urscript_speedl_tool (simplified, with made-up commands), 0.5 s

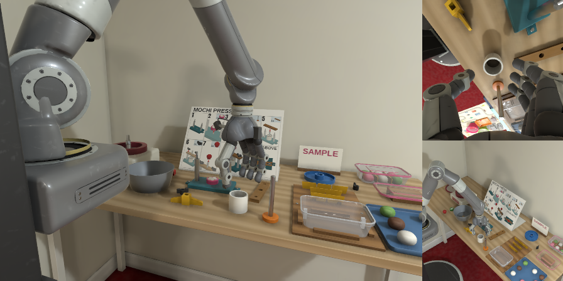R 85 249 672, 0 100 0, 75 0 66, 75, tips 0 -50 176, 30 48 178, 0 48 178, -30 48 178. Base. Camera 355, 0 21 98, 100 -1 0

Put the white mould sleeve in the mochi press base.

speedl(in_tool([0.001, 0.001, 0.046, 0.00, 0.00, 0.00]), a=5)
rq_move(127)
set_thumb([0.000, 0.000, 0.000])
set_index([0.000, 0.000, 0.000])
set_middle([0.000, 0.000, 0.000])
set_ring([0.000, 0.000, 0.000])
set_base([0.000, 0.000, 0.000])
